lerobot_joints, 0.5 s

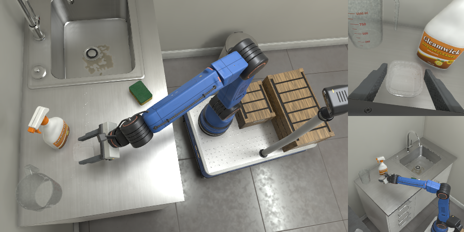R joints -20 4 93 -34 40 45, 1026 101 972, 77 -10 -63, -12 -99 1, 80. Camera 849 400 2037, -18 -31 -93, -96 27 9
{"j1.pos": -20.0, "j2.pos": 4.4, "j3.pos": 93.2, "j4.pos": -34.0, "j5.pos": 39.8, "j6.pos": 44.9, "grip.pos": 63}

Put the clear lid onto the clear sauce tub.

{"j1.pos": -20.5, "j2.pos": 6.4, "j3.pos": 90.1, "j4.pos": -31.7, "j5.pos": 45.5, "j6.pos": 40.4, "grip.pos": 60}
